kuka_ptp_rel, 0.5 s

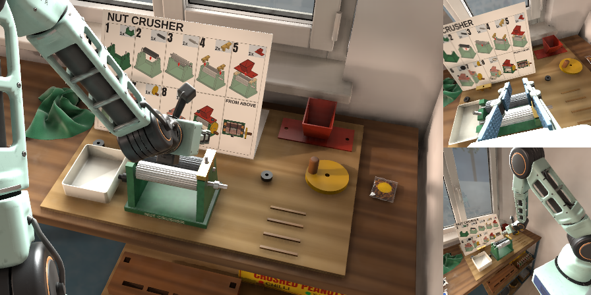R joints -45 41 -36 135 -20 -42 -148, 559 120 203, 73 18 -66, 27 -96 3, 31. Torso joints 449. Base. Camera -100 -344 948, 61 37 -70, 52 -85 0

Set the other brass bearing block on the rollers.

PTP_REL {A1 -6.61, A2 6.84, A3 5.17, A4 -17.23, A5 6.44, A6 19.81, A7 4.74}
GRIP(71.4)
